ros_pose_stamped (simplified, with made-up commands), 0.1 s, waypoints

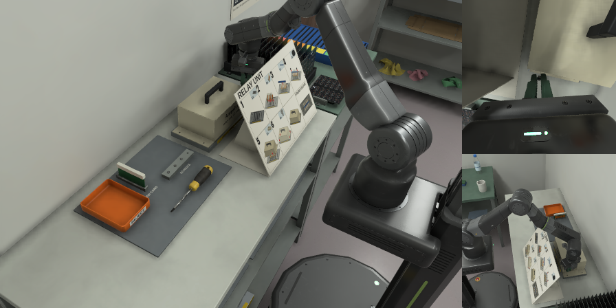R 629 -260 94, -2 7 -100, 95 31 0, 8. Base. Camera 74 901 934, 34 -66 -68, -87 -50 5
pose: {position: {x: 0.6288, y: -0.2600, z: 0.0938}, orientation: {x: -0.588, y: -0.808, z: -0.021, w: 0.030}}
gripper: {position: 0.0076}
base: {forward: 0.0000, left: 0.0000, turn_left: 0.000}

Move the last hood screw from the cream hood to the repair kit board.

pose: {position: {x: 0.6298, y: -0.2363, z: 0.1545}, orientation: {x: -0.588, y: -0.808, z: -0.020, w: 0.032}}
gripper: {position: 0.0000}
base: {forward: -0.0001, left: 0.0001, turn_left: 0.001}
